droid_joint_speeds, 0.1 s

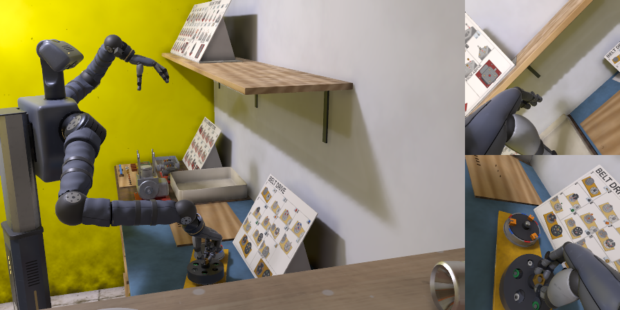R joints -48 49 44 99 87 -55 -45, 307 -555 882, -1 0 -100, 95 30 -1, 11, tips 12 34 124, 24 60 125, 6 60 124, -10 40 60, -21 39 54. L joints 110 37 -60 113 80 -92 48, 470 71 1373, 25 -6 -97, -85 46 -24, 96, tips 15 12 123, 21 -106 124, 4 -106 125, -13 -107 122, -28 -104 102. Torso joints 769. Camera -461 -1789 1609, 56 79 -26, 81 -58 -1

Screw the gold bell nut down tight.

[0.47, -0.75, 0.04, 0.71, -2.05, -0.30, 2.39, 1.00, -0.007, -0.027, 0.011, -0.001, 0.016, 0.012, -0.002, 0.026, 0.011, 0.001, 0.007, -0.013, 0.000, 0.000, 0.000, 0.02, 0.00, 0.01, -0.04, 0.02, -0.01, -0.03, 0.00, 0.000, 0.000, 0.000, 0.000, 0.000, 0.000, 0.000, 0.000, 0.000, 0.000, 0.000, 0.000, 0.000, 0.000, 0.000, -0.016]
